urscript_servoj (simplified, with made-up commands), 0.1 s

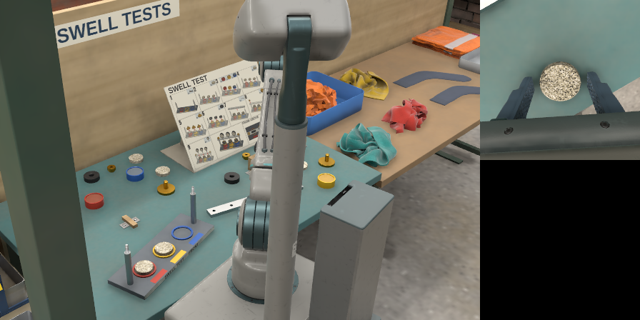R joints 60 43 -2 120 4 17 -22, 266 -371 856, 0 0 -100, -67 -74 0, 65. Torso joints 601. Base. Camera -524 888 1967, 51 -68 -53, -80 -61 2
servoj([1.0402, 0.7489, -0.0279, 2.0972, 0.0616, 0.2990, -0.3803])
rq_move(105)
set_torso([0.601])
set_base([0.000, 0.000, 0.0000])

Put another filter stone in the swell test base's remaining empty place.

servoj([1.0400, 0.7489, -0.0280, 2.0967, 0.0615, 0.3005, -0.3802])
rq_move(167)
set_base([0.000, 0.000, -0.0001])
